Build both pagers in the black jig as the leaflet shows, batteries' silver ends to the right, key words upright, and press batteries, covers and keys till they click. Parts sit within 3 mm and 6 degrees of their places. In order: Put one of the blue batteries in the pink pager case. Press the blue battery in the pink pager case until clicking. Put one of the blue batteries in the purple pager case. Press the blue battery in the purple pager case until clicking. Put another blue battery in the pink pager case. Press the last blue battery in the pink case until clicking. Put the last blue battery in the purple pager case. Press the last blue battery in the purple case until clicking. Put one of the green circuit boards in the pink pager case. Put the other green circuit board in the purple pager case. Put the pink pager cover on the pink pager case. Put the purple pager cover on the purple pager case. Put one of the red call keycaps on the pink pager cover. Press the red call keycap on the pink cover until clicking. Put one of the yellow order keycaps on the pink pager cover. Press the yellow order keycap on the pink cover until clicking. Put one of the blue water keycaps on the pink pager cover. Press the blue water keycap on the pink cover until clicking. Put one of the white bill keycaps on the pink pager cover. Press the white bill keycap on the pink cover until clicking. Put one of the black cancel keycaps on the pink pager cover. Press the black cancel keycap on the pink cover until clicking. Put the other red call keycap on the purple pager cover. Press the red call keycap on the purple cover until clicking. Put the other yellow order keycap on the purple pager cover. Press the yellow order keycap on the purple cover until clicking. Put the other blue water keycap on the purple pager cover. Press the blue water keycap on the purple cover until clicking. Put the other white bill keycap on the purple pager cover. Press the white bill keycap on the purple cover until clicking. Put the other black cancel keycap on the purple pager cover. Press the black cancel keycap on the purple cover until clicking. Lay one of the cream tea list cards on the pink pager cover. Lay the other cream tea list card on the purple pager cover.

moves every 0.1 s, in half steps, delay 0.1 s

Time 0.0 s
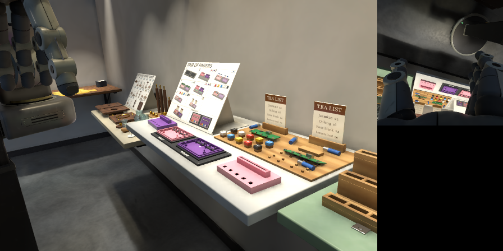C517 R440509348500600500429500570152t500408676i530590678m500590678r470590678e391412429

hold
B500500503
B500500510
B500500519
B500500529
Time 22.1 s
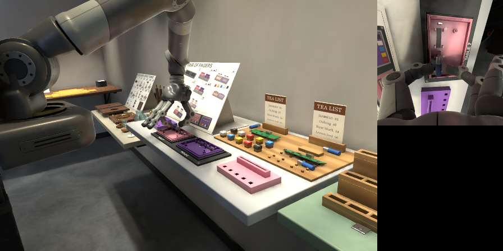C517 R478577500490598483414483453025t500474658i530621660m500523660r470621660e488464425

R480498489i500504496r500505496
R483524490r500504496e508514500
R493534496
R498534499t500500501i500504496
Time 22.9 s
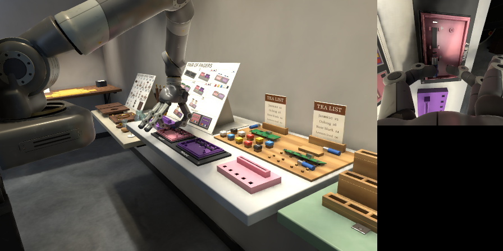C517 R475579499491598485413484453020t500480651i530621661m500523660r470625657e488463424

R493478496t500492511i500503497
R495464495t500492510
R499462498t500495505
R500472500t500501498i500503497
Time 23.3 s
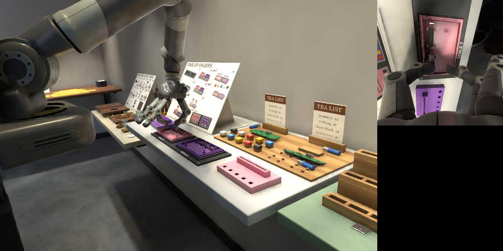C517 R474574499490598483414483452027t500473662i530619662m500523660r470625657e487461423

R501488502t500503496
R501496502t500503496i500503497
Ri500503497
Ri500503497
hold
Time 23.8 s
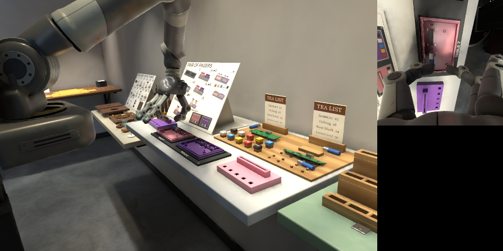C517 R474571499489598483414482452025t500475658i530617664m500523660r470625657e486458423

hold
R523496477502512499500t500491500m500509500e508498469
R547490453504524499500t500488500i500506495m500512500e514492438
R566484433504534499500e512484418
R574484425504538501500
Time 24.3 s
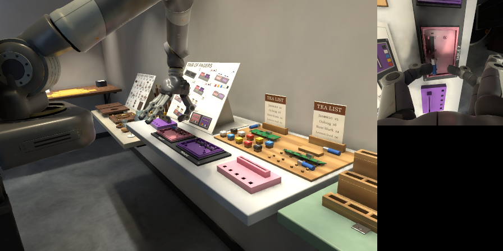C517 R479570494489598485410484460036t500470658i530616665m500529660r470625657e487457416

R578486424504540501500i500505496
R579484421504540499500i500505496
R578484422503540497500i500505496e491486417
R576484422503540497500i500504496e490490420
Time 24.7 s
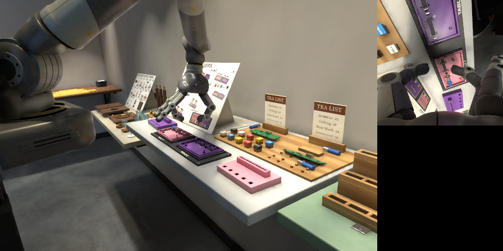C517 R496567478486599493402485488048t500463658i530620661m500535660r470625657e487453397

R578484424503540497500i500503497
R578484424503540497500
R578486422503540497500
R578486422503538495500e484494442
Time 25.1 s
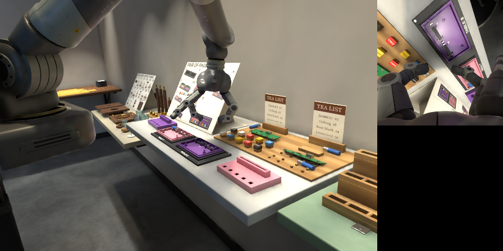C517 R513563461486599500403487518048t500463658i530624657m500535660r470625657e484451381

R576484422503538495500e485498446
R576484424503540495500
R576486424503540495500
R576490424503540495500
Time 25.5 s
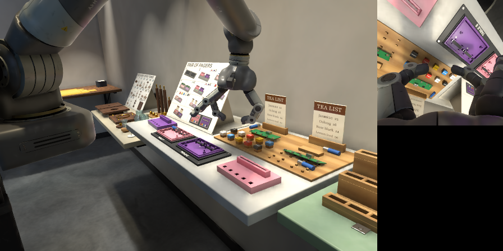C517 R530560444491599506412489546048t500463658i530624657m500535660r470625657e481450369

R578492422501540496500
R578496422501540496500e498512471
R576502424500540494500e502518472
R576510424500540494500
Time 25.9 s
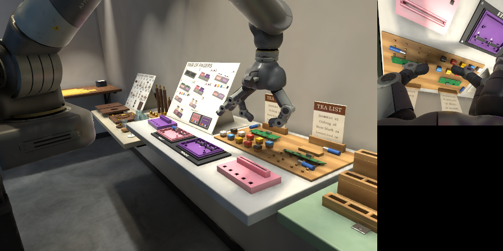C517 R547558427496599510430490570048t500463658i530624657m500535660r470625657e479451362

R573522427500538494500
R568536433498536494500
R554552447499528496500
R538562464499518496500
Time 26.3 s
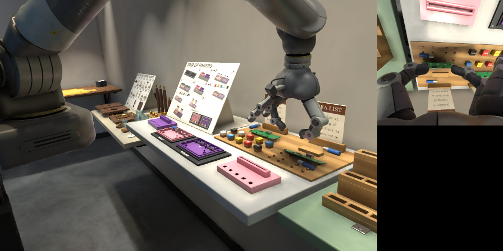C517 R564562411503599510453492588048t500463658i530625657m500535660r470625657e482457359

R520554482499510496500
R505538495e509522493
R500518500
R500508500
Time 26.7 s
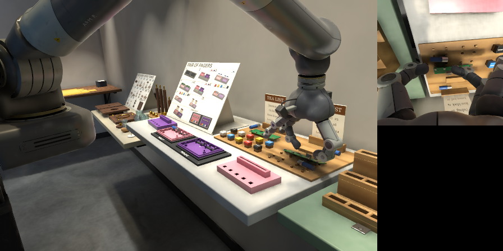C517 R569574406505599510462493592048t500463658i530625657m500535660r470625657e486464358

hold
R499500502
hold
hold
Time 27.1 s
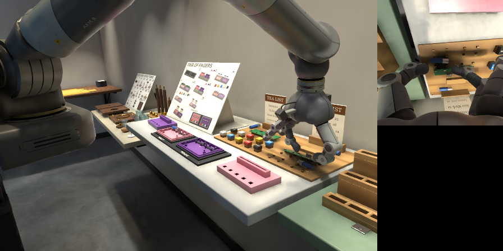C517 R569575405505599510461493592048t500463658i530625657m500535660r470625657e486464358

R500516500
R500532500
R501534502
R501522502500502500500
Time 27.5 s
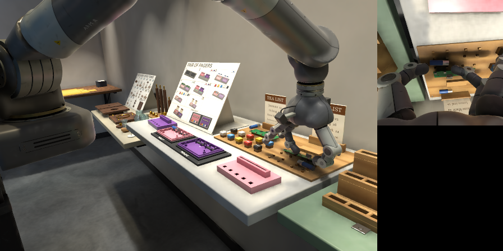C517 R569578406505599510461493592048t500463658i530625657m500535660r470625657e487466358

R498512501
hold
hold
R500500500
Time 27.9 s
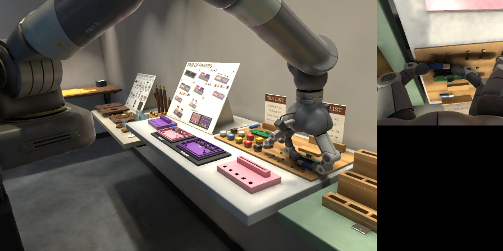C517 R569581406505599510462493592048t500463658i530625657m500535660r470625657e488468358

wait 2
Rt500505500m500495500
hold
Rt500504500m500495500
Rt500499500m500498499r500499501
Rt500501499i500496504m500495497r500496504
Ri500493506r500493506
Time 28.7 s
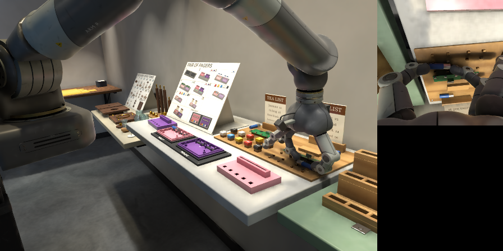C517 R569581406505599510462493592044t500465658i530625657m500532660r470625657e488468358

Rt500504498i500493506m500493498r500493506
Rm500494500
R498488501t500505498i500495504m500494499r500494504
R498468501500502500500i500494505m500493499r500494505
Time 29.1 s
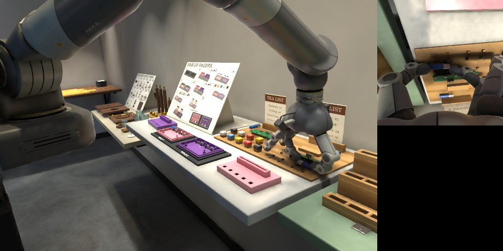C517 R569581406505599510462493592042t500465658i530618663m500531660r470618663e488468358

R490452507500516500500t500505498i500493505m500492497r500493505
R475452515500534500500t500506499m500491497r500492505
R465460524499548502500i500498502m500490496r500496502e476452511
R460472528499558504500t500507498i500495503m500489496r500495503
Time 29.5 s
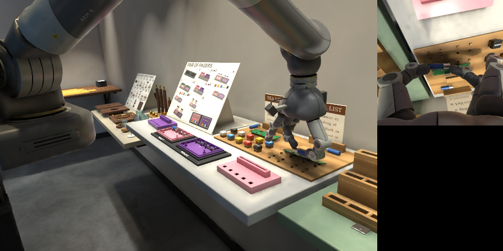C517 R565572408507599509479493597042t500466658i530610668m500531661r470609669e484460359

R456482529501564502500i500494504m500488496r500492504
R451486533501568502500
R449488533501570504500i500495503m500488495r500493504
R452490535501570504500r500493503e481460535
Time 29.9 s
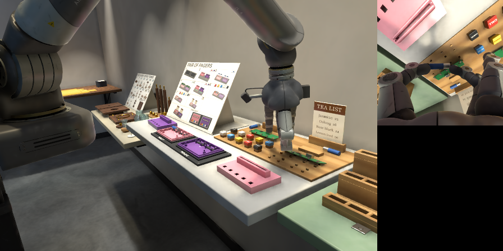C517 R555568415509600505528493596041t500466658i530605672m500531661r470601673e479449364

R451490533501570502500e479462535
R451488533501570502500i500498501e477462538
R449490533501572504500e479464541
R452490535502572501500e479466541
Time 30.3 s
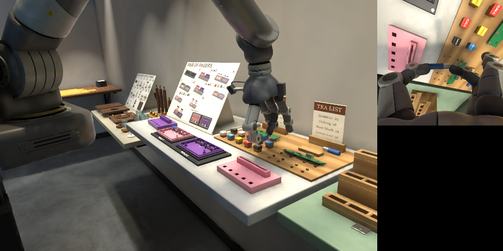C517 R545565422509600501573493568041t500466658i530602673m500531661r470595676e474441373

R451490533502570501500i500498501e476468540
R451490533502570501500e476470540
R452490535502572501500e476474540
R452492535502572501500i500498501e476476540
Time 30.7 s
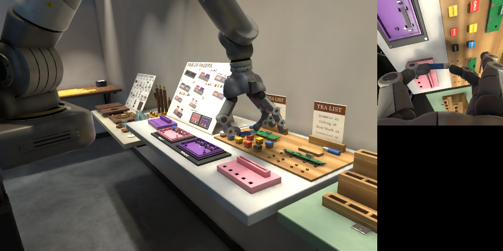C517 R534564429508600498598493519041t500466658i530601674m500531661r470595676e469433382

R451492533502570501500e476478540
R453494532501570502500e476478538
R451496533500570500500e477482538
R451500533502570499500e477484536
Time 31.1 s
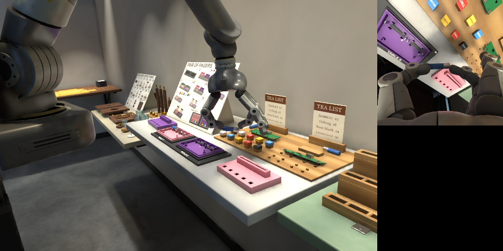C517 R523562436506600496594493466041t500466658i530599675m500531661r470595676e463428391

R451504533502572499500e481486535
R451512533502570499500e485492535
R458526529502560499500e497500534
R469546521500546500500e515512531
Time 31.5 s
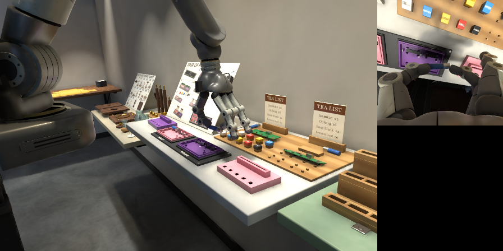C517 R512564443504600494563493423041t500466658i530599675m500531661r470595676e459425399

R483552513500528500500e524518526
R493544506500512500500e521516517
R498526501e514510506
R499510498e504504501
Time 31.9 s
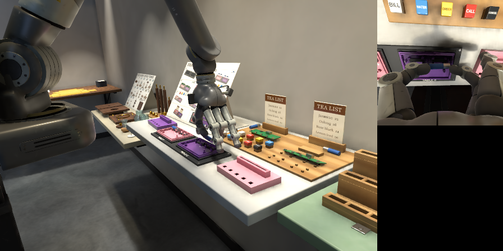C517 R509574446503600494548493413041t500466658i530599675m500531661r470595676e463428405

hold
R500500500
hold
hold
R499504502497502497500
